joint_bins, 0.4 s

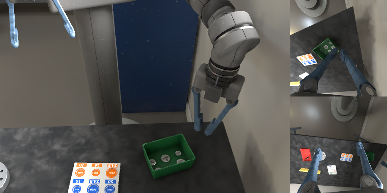R joints 101 48 -76 127 -117 129 -145, 375 -180 1108, 0 0 -100, 0 100 0, 124. L joints 64 17 -41 69 106 -139 41, 658 153 948, 4 -11 -99, 72 69 -5, 10. Camera 1041 -130 1485, -69 23 -69, 32 95 0

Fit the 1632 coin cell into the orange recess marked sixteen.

128 128 128 128 128 128 128 255 118 119 135 132 120 134 70 21
